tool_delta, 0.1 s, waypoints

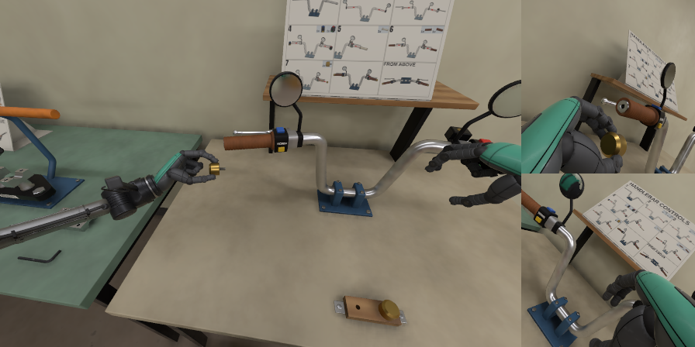R 358 259 263, -15 89 44, -28 -46 84, 54, tips 15 12 124, 23 81 125, 6 81 125, -10 41 66, -22 40 59. L -130 323 382, 97 22 6, -5 45 -89, 26, tips 15 -26 124, 24 -67 126, 5 -67 125, -10 -43 56, -22 -42 51. Base. Head 3 34. Camera 524, 0 66 75, 100 1 0

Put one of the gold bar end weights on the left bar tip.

R500499499500500500501t500500500i500500500m500500500r500500500l500500500 L509481472500500500486t504469488i497518494m500517492r500501501l500500500 B500500500 E500501
